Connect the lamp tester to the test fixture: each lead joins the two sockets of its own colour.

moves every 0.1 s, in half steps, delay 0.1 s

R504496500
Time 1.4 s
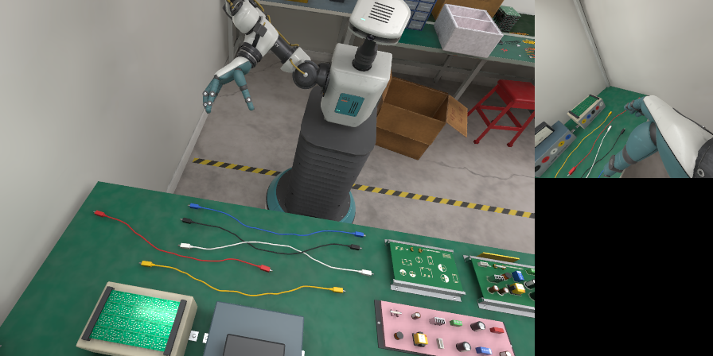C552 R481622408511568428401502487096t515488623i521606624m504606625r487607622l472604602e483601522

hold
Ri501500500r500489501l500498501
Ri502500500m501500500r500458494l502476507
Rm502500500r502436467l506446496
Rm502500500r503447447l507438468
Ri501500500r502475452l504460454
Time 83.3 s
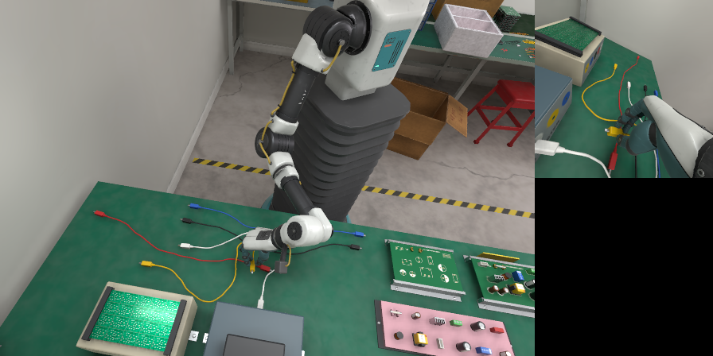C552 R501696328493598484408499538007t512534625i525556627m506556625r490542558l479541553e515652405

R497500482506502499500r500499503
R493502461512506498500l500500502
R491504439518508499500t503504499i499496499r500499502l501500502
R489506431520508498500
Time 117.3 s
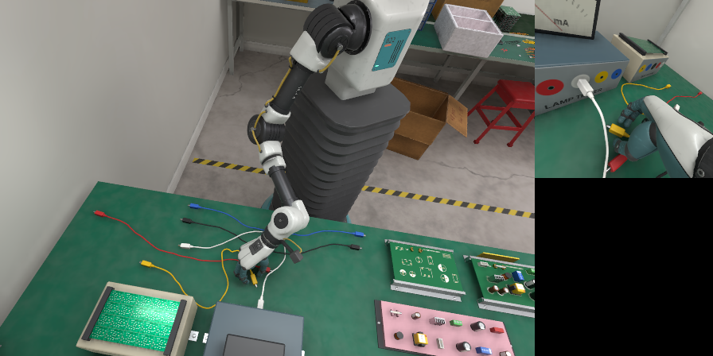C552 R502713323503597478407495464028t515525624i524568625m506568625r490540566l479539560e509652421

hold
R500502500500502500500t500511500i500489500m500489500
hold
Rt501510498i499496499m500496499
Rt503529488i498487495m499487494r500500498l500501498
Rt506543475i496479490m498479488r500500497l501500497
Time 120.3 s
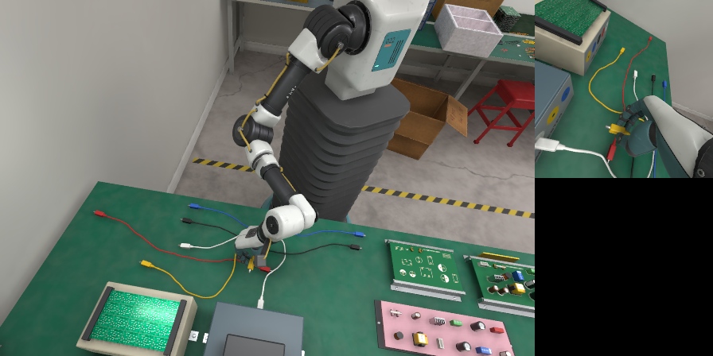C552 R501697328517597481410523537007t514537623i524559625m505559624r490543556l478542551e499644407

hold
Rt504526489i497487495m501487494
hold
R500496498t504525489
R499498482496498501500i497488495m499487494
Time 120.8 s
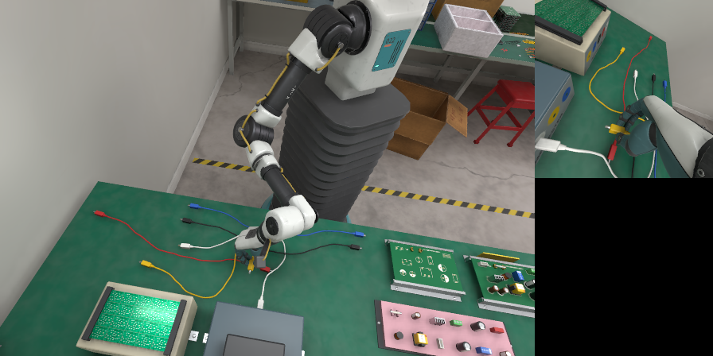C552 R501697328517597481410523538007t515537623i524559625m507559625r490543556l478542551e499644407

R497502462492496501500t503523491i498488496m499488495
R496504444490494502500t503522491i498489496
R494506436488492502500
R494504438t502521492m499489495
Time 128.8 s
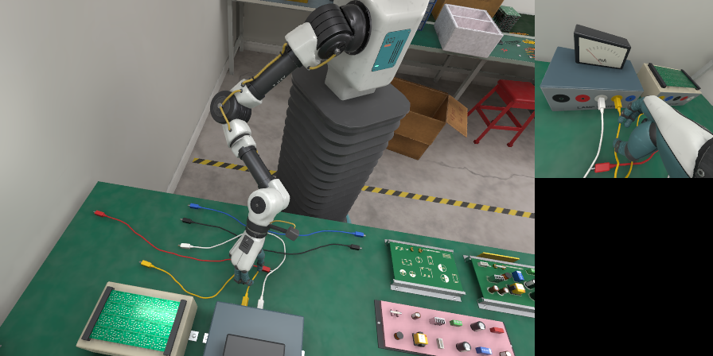C552 R503696321520597486439502421028t515525624i524568625m506568625r490540566l478539559e480631421

R512512543495460505500
R512514541495460505500
R511516539495462505500
R507520527495470505500
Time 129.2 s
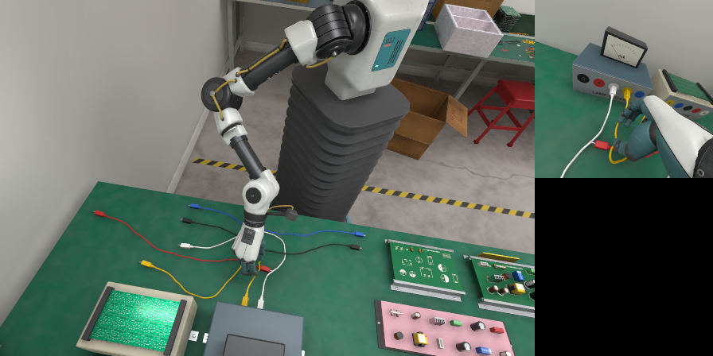C552 R506699329520597489463497407028t515525624i524568625m506568625r490540566l478539559e474624426

R505522517497478505500
R505516507
R504504501
hold
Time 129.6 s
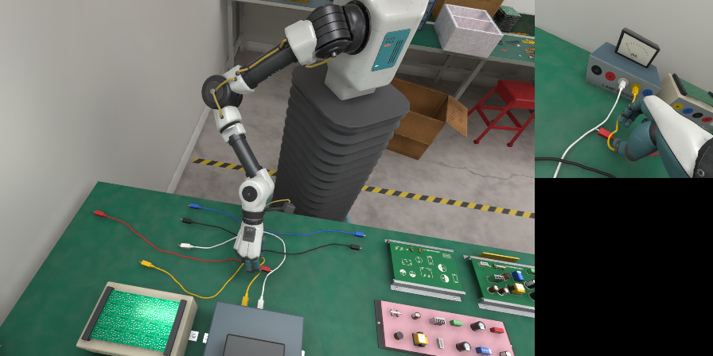C552 R506703331519598489472495404028t515525624i524568625m506568625r490540566l478539559e475626429

hold
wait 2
R502498498
hold
hold
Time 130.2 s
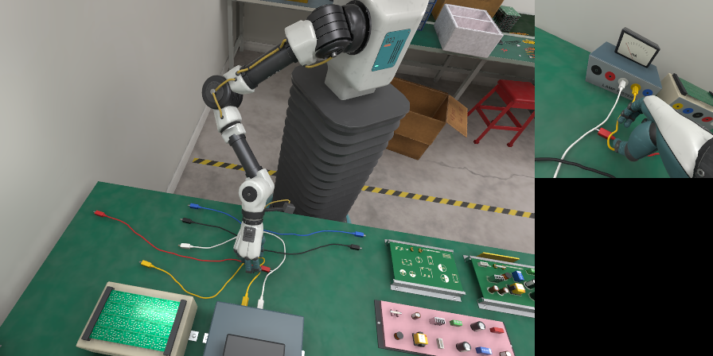C552 R506703331519598489472495404028t515525624i524568625m506568625r490540566l478539559e475626429

hold
R518506497
R533516494
R541526492
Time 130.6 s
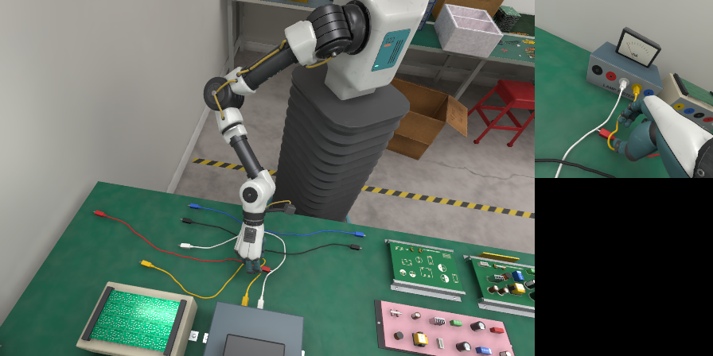C552 R509705330519597489472495404028t515525624i524568625m506568625r490540566l478539559e479631430

R533530494500502500500
R518532497
R500530500
R486522503
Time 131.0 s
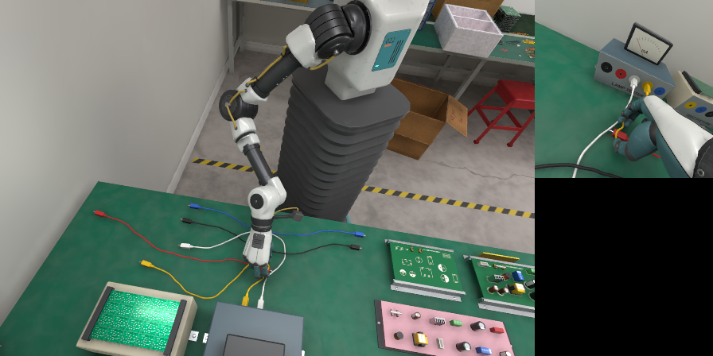C552 R513710329519597489471495404028t515525624i524568625m506569625r490540566l478539559e486639431

R480512504
R482506503
R488502500
R500502498
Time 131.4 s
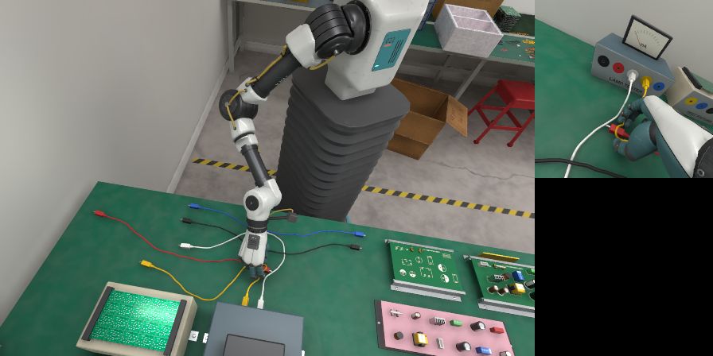C552 R509713330520597489471495404028t515525624i524568625m506568625r490540566l478539559e486638431

R507502497
R509502496
hold
hold
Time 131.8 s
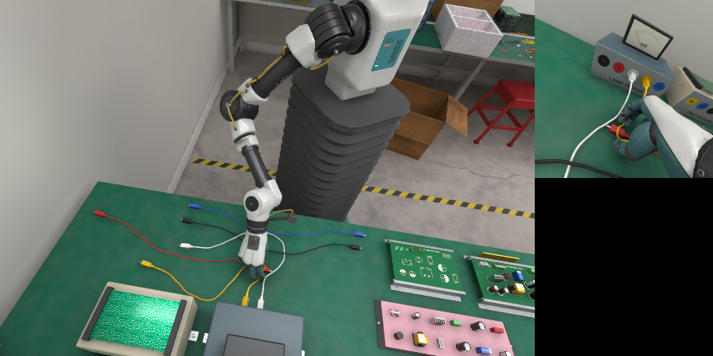C552 R509713330519598489471495404028t514525624i524568625m506568625r490540566l478539559e487639431

R494498501
R484496503500504500500
R467494508500512500500t501500501
R456494512500520500500
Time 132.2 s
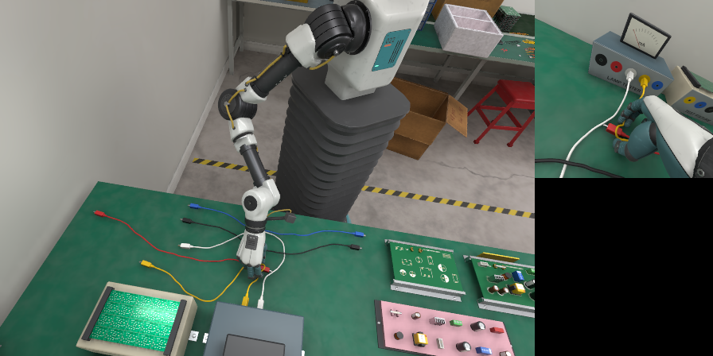C552 R506713330519597489468495405028t515525624i524568625m506568625r490540566l478539559e485637431

R448496518500524500500
R450496517500524500500t500501500
R458488514500522500500
R469476510500518500500t500501499
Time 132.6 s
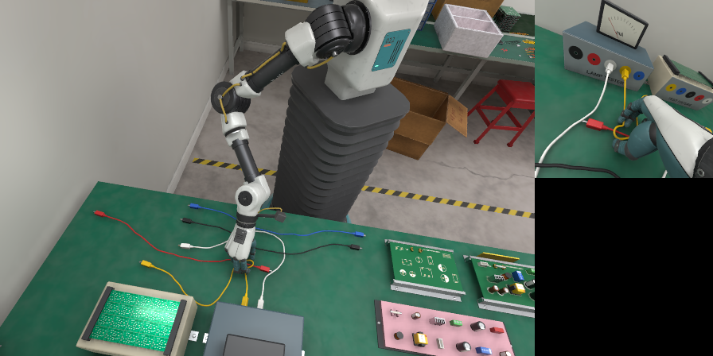C552 R496712334517597486454495411029t515525625i524569625m506569625r490540566l478539559e479631432

R487462505
R506454499500500502500m500499500
R537462489500486502500
R563476480500474500500
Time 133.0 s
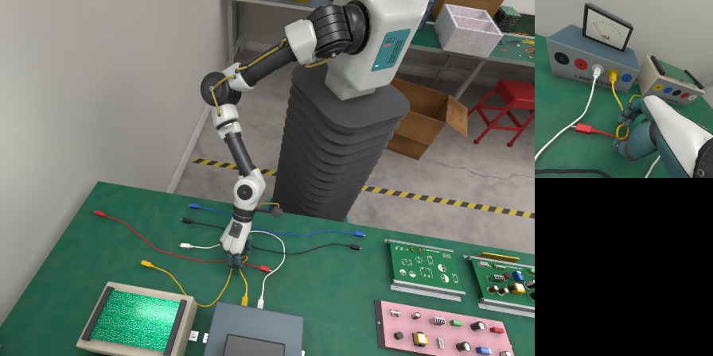C552 R496705334517598485453495412028t515525624i524568625m506568625r490540566l478539559e473624430

R573488478500468500500
R567492479500472500500
R544494486500482500500
R519496494500492500500
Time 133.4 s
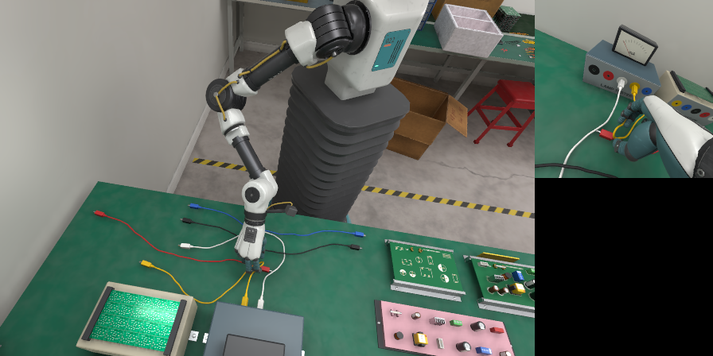C552 R509703330519597489469495405028t515525624i524568625m506568625r490540566l478539559e478630429

hold
hold
hold
R483500505500506500500
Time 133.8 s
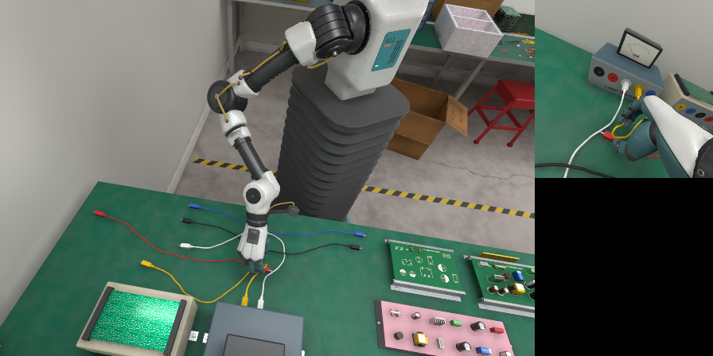C552 R509703330519597489470495405028t515525624i524568625m506568625r490540566l478539559e478630429

R465502511500510500500
R448510514500516500500m501501500
R444516515500516500500
R445522512500518500500i501501501m501501501
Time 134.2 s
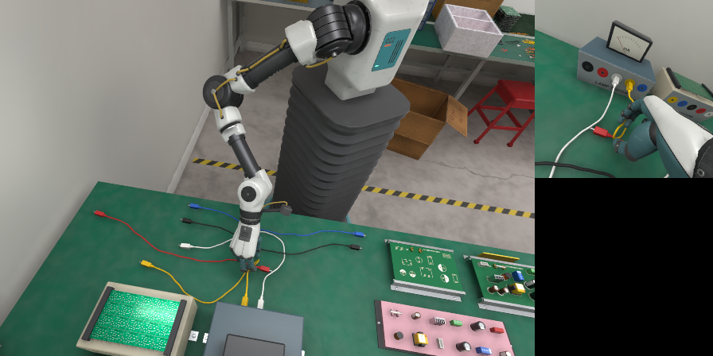C552 R500705333519597487462495408028t515525624i524568625m507568625r490540566l478539559e475625430

R451526509500516500500
R457526508500514500500
R465522509500512500500
R479512506500508502500i499499499m499499499
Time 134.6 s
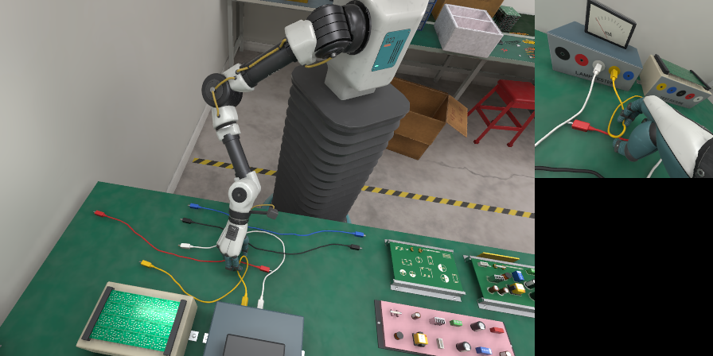C552 R491710334518597485454495412029t515525624i525570626m507569626r490540566l478539559e475626431

hold
Ri498498499
hold
hold
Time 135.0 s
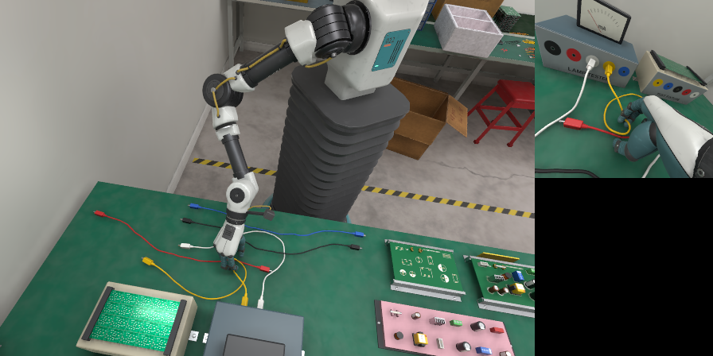C552 R490711335517597485452495412028t515525624i524569625m506568625r490540566l478539559e475626431

hold
Ri498510500
Ri497523500
Ri498523500
Ri499517500
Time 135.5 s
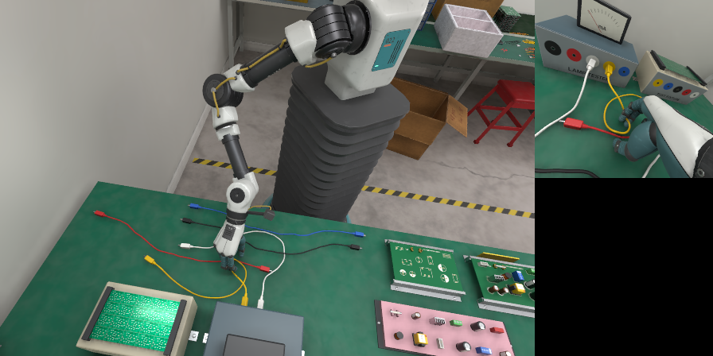C552 R490711335517597485452495412035t515525624i522581626m506570626r490540566l478539559e475626431

Ri500512499
Ri500510499
hold
hold
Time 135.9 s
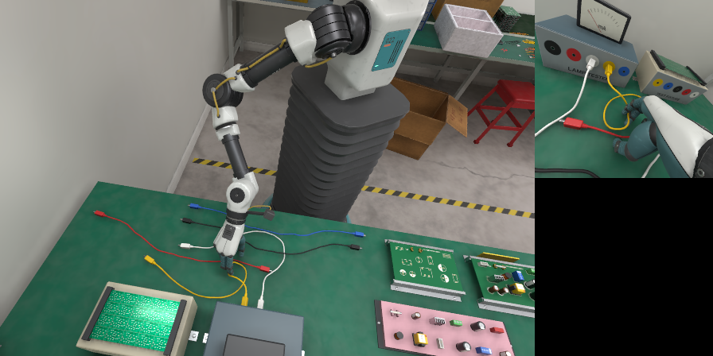C552 R490711335517597485452495412042t515525624i522594626m506571626r490540566l478539559e475626431

Ri499504500
hold
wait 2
R502486498
R502474498
